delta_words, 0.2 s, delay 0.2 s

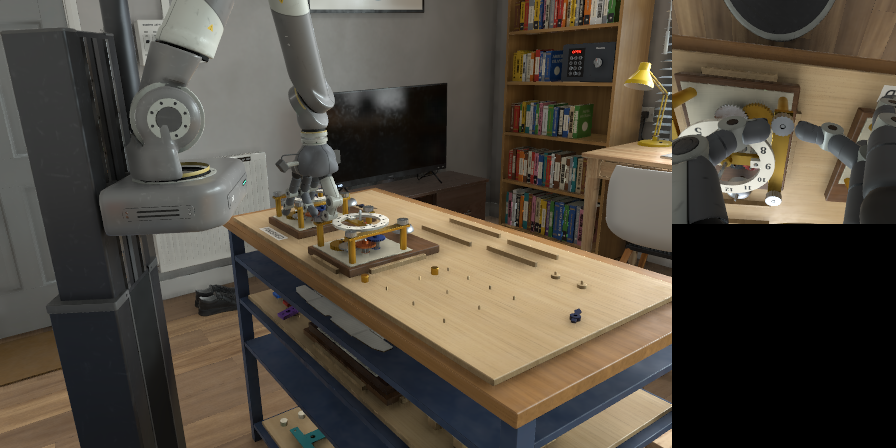R -58 354 1200, 0 100 0, -56 0 83, 25, tips 0 -26 158, 30 108 170, 0 22 161, -30 102 172. Base. Camera 461, -1 30 95, 100 5 0

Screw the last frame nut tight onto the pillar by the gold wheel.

R near 2 ccw 52 close 1t500501499i500513490m500501500r500521485 B500500500
